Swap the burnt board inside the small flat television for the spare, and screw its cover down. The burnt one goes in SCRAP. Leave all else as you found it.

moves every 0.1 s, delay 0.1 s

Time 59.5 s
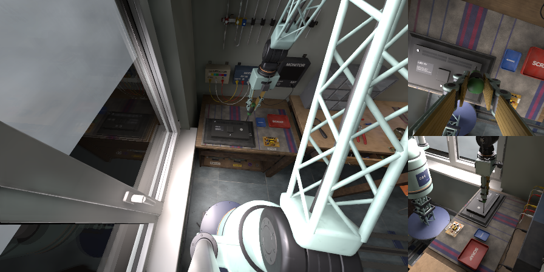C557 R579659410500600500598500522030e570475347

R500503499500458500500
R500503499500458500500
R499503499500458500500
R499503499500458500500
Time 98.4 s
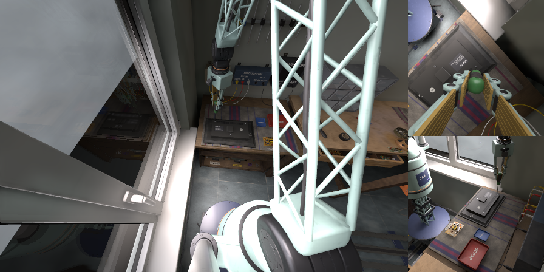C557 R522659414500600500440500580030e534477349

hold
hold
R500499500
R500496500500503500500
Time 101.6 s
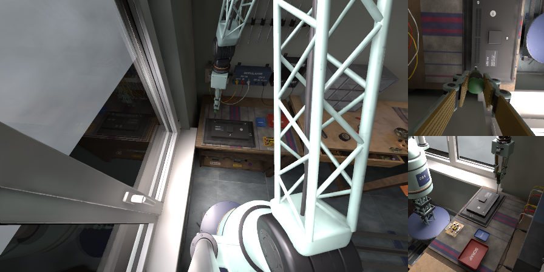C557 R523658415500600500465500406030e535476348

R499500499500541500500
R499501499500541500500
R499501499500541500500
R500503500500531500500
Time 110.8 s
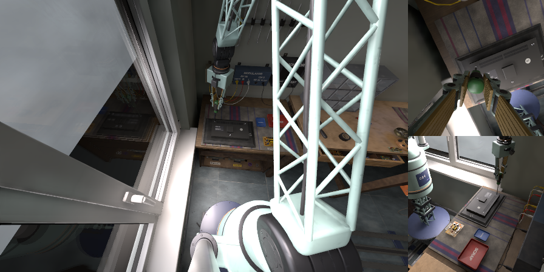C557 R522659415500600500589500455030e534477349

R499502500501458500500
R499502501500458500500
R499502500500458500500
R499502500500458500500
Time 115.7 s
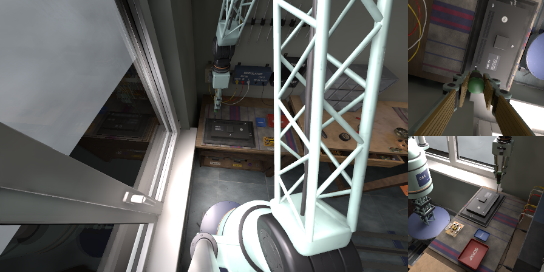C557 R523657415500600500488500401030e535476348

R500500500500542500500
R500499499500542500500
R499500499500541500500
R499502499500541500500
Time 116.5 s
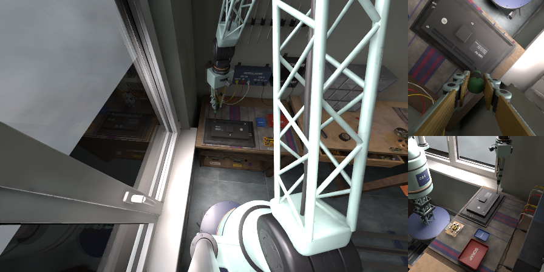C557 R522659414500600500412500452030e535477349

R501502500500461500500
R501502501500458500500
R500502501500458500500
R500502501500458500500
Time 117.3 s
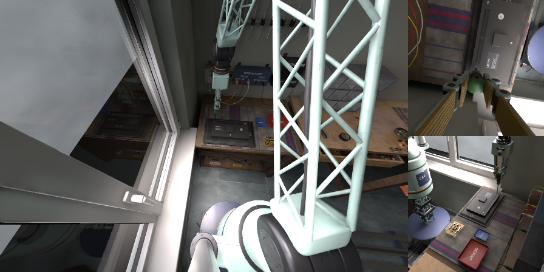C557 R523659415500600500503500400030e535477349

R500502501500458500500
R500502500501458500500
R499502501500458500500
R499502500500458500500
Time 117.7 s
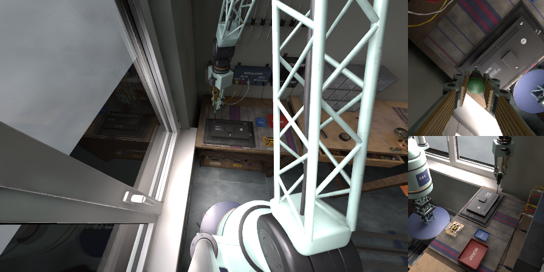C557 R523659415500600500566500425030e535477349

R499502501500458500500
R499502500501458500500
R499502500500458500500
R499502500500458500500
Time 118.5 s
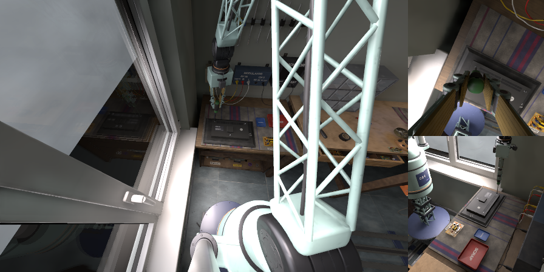C557 R522659415500600500593500538030e534477349

R499502499500458500500
R500502499500458500500
R500503499500458500500
R500503499500458500500
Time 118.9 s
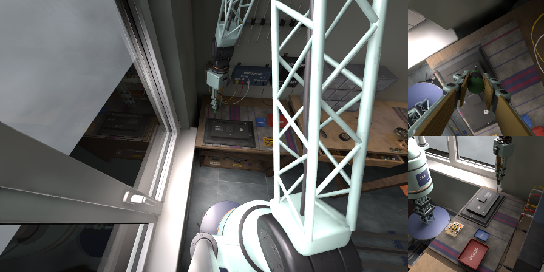C557 R522659415500600500554500584030e534477349

R500502500500458500500
R500502499500458500500
R500503499500458500500
R500503499500458500500
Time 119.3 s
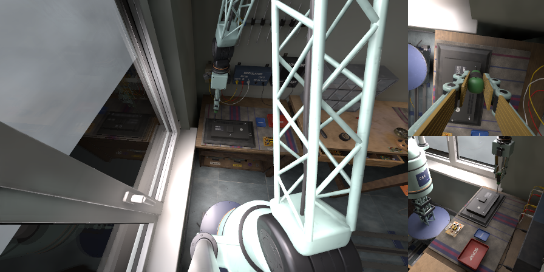C557 R522659415500600500495500600030e534477349

R500502499500458500500
R500502499500460500500
R500502499500475500500
R500502500500490500500
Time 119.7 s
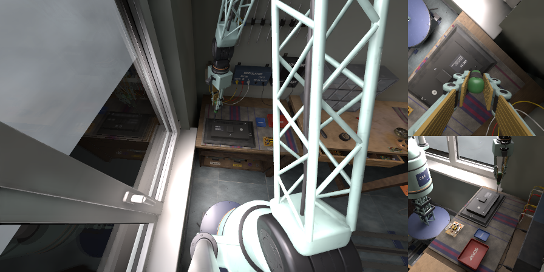C557 R522659414500600500441500581030e534477349

hold
hold
R500499500
R500496500500503500500
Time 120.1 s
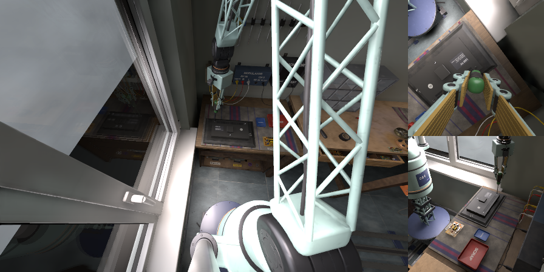C557 R522659414500600500438500579030e534477349

R500495500500517500500
R500497500500533500500
R500500501500540500500
R500500501500541500500
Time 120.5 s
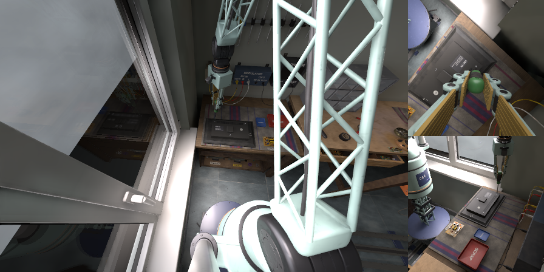C557 R522657414500600500468500595030e534476348

R499499501500542500500
R500499501500541500500
R500500501500541500500
R500500500500541500500
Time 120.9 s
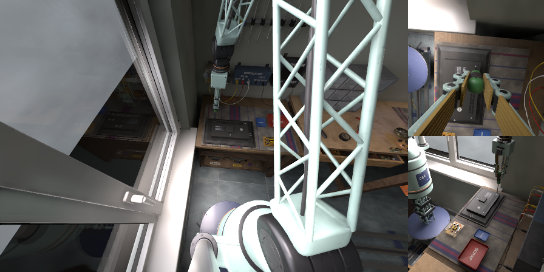C557 R522657415500600500529500596030e534476348

R500500500500541500500
R500500500500541500500
R501500501500541500500
R501500501500542500500
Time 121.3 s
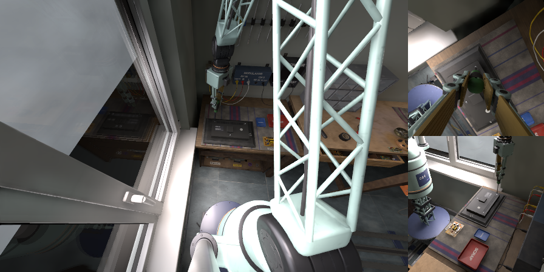C557 R522657415500600500579500561030e534476348

R501500500500542500500
R501500500500542500500
R500499500500541500500
R500499500500541500500
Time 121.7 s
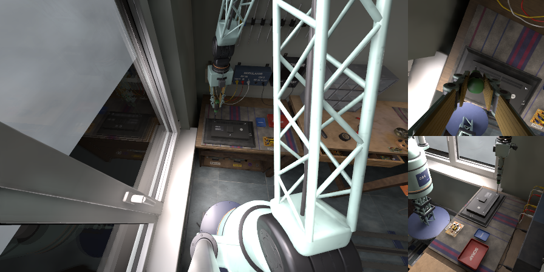C557 R522657415500600500600500503030e535476348

R501500500500542500500
R501500500500541500500
R501500500500541500500
R500500499500541500500
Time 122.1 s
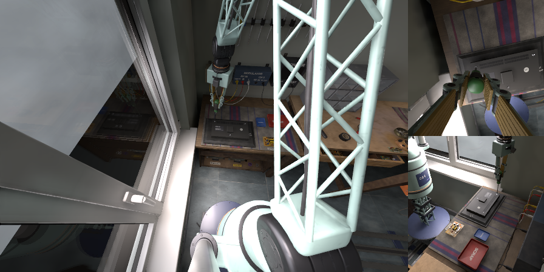C557 R522657415500600500583500444030e535476348

R500500499500541500500
R500500499500542500500
R501500499500542500500
R501500500500541500500
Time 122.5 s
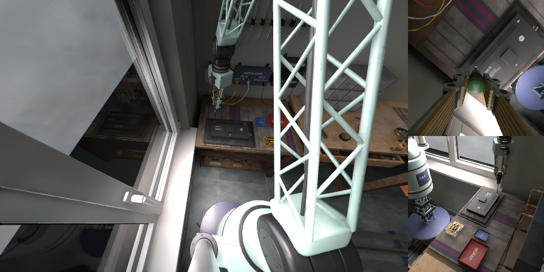C557 R522657415500600500541500409030e535476348

R500499500500541500500
R500499499500542500500
R500500499500541500500
R500500499500541500500
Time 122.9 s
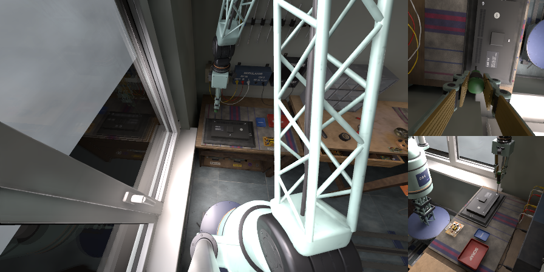C557 R523657415500600500472500404030e535476348

R499500499500541500500
R499500499500542500500
R499502500500542500500
R500503500500531500500
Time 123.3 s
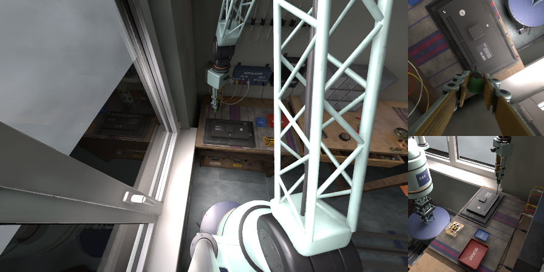C557 R522657414500600500427500432030e535476348

R500505500500511500500
R500504500500489500500
R500503500500471500500
R501503500500462500500
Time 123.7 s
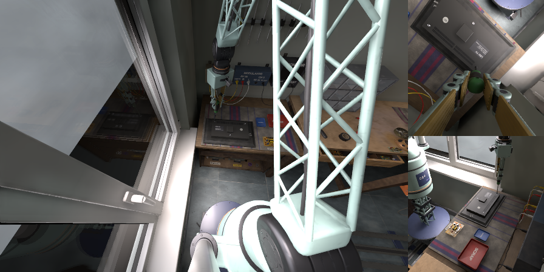C557 R522659414500600500418500443030e535477349

R501502500501459500500
R500502501500458500500
R500502501500458500500
R500502501500458500500
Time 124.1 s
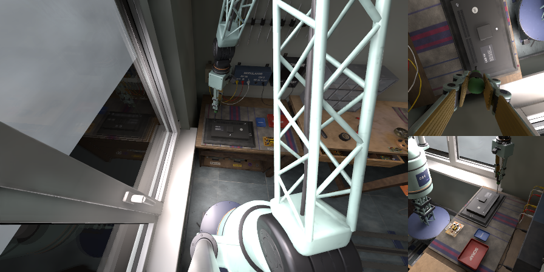C557 R523659415500600499465500406030e535477349

R500502500501458500500
R500502501501458500500
R500502501500458500500
R500502501500458500500
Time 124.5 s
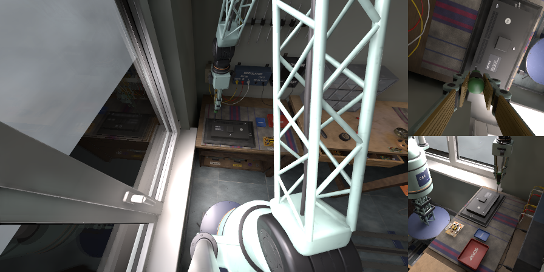C557 R523659415500600500525500403030e535477349

R500502501501459500500
R499503500501459500500
R499502501500459500500
R499502501500459500500
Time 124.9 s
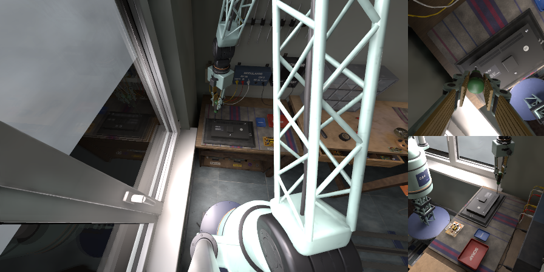C557 R522659415500600500576500435030e534477349

R499502500501458500500
R499502500501457500500
R499502501500458500500
R499502501500459500500
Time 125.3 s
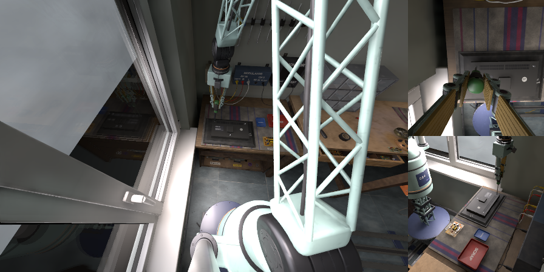C557 R522658415500600500600500491030e534477349

R500502500500458501500
R500503499501458501500
R499503500500458500500
R499503500500458500500
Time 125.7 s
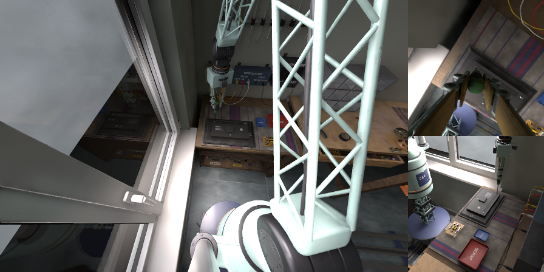C557 R522658415499600500587500549030e534477349

R499503500500458500500
R500503499500458500500
R499503499501458500500
R500503499500459500500
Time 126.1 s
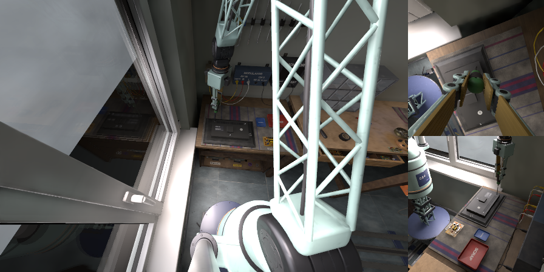C557 R522658415500600500542500591030e534477349

R500503499500458500500
R500503499500458500500
R500503499500458500500
R500503499500458500500
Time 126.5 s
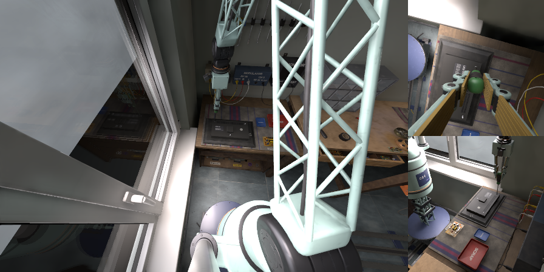C557 R522658415500600500483500598030e534477349

R501503499500458500500
R501503499500459500500
R501502500500459500500
R500502500500458500500
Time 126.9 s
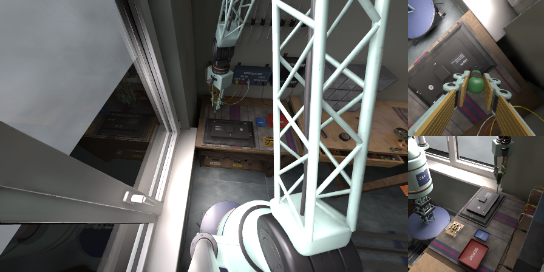C557 R522658414500600500429500571030e534477349

R500502499500458500500
R501502500500458500500
R501502500500467500500
R501502500500484500500
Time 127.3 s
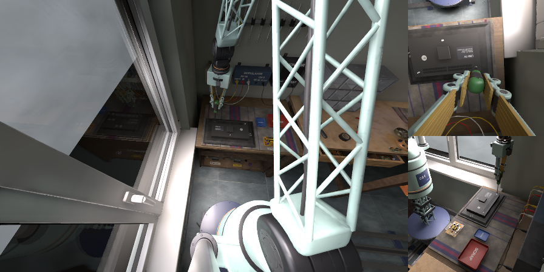C557 R522658414500600500403500524030e534477349

hold
hold
R500497500500508500500
R500491500500518500500
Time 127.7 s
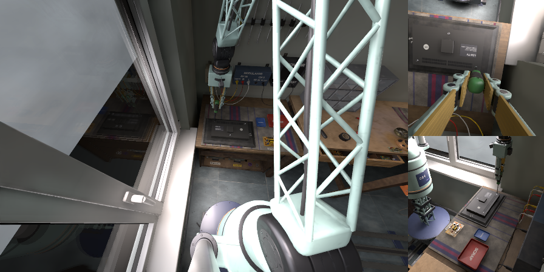C557 R522658414500600500401500511030e535477349

R500488499500528500500
R500489499500536500500
R500491500500540500500
R501491499500541500500
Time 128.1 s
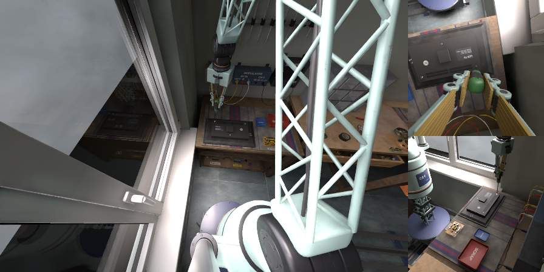C557 R522654414500600500417500555030e535474345

R502493498500541500500
R503495496499541500500
R504496495499541500500
R505497495499541500500
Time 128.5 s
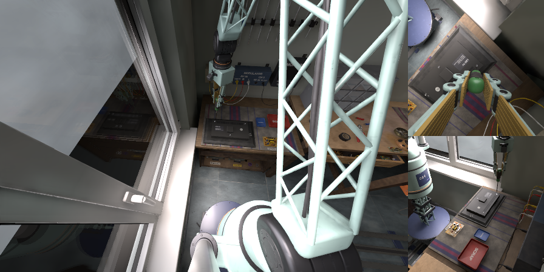C557 R523651413500600500464500593030e536472343

R506498493500541499500
R507499492500542499500
R508500490500542500500
R509500489500541500500
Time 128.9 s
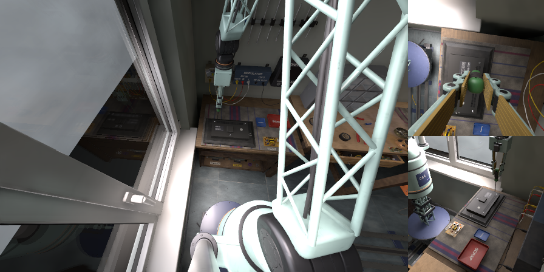C557 R526651410500600500525500597030e538470341

R510500489499541500500
R511500488499541500500
R512500487499541500500
R512499485499541500500
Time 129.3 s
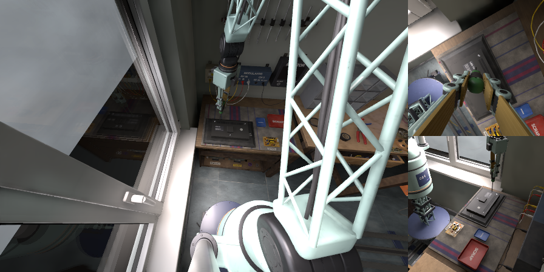C557 R530651405500600500577500564030e541468339

R513499485499541499500
R513500486499541499500
R512500485499541499500
R512500485500541500500
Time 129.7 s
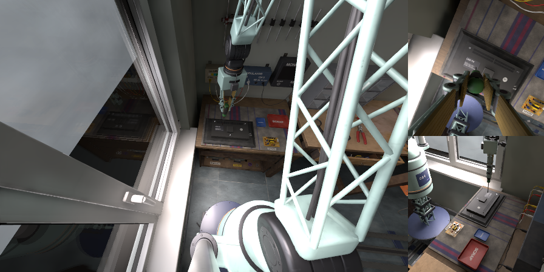C557 R536651398500600500600500507030e544465336

R513500485500541500500
R513500485499542500500
R512500486499542499500
R511500487499541499500
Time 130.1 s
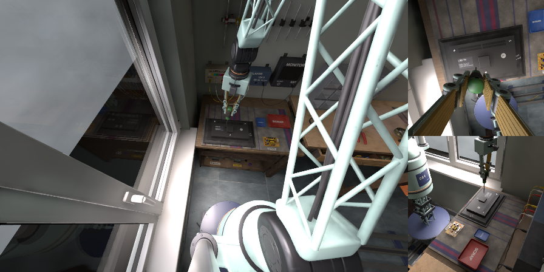C557 R541651392499600500585501447030e547463334

R510500487499541499500
R510499488499541500500
R508499489500541500500
R508500490500541500500
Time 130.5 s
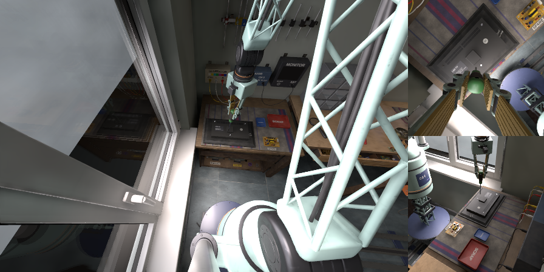C557 R546651387500600500538500408030e549462331

R506501491499541499500
R505502492499541499500
R504502494499541500500
R504503496500541500500
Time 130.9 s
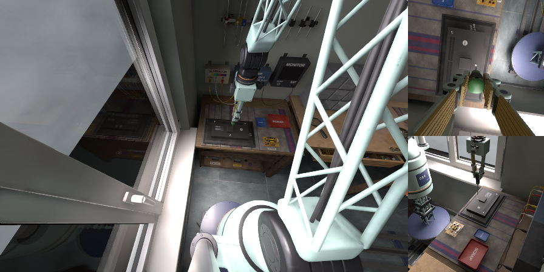C557 R548651383500600500478500403030e551461331

R503505497500541500500
R501506498500541500500
R500507498500540500500
R500506498500538500500
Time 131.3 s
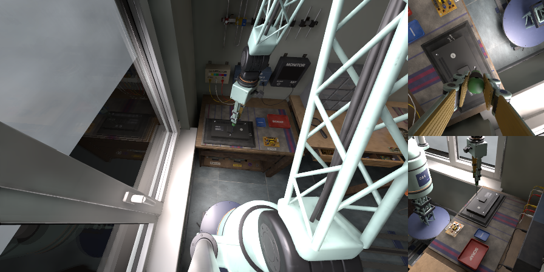C557 R549654382500600500425500434030e551462333

R500505499500530500500
R500503500500521500500
R500502500500511500500
hold
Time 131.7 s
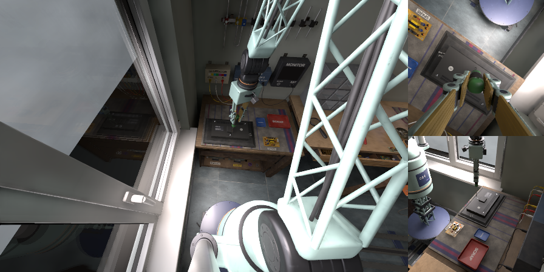C557 R549656381500600500405500468030e551463334

hold
hold
R498503504
R497506507500501500500
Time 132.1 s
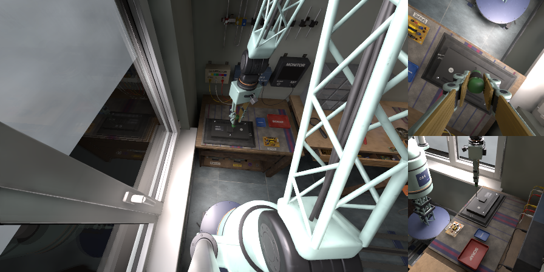C557 R549656382500600500405500469030e551464335

R498508505
R500506501501500500500
R500505500501497500500
R500505500500492500500
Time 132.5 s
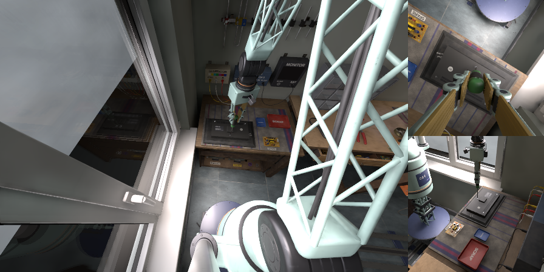C557 R548659383500600500405500468030e550466338

R500504501500479500500
R501504500500466500500
R501504500500459500500
R501504500500458500500
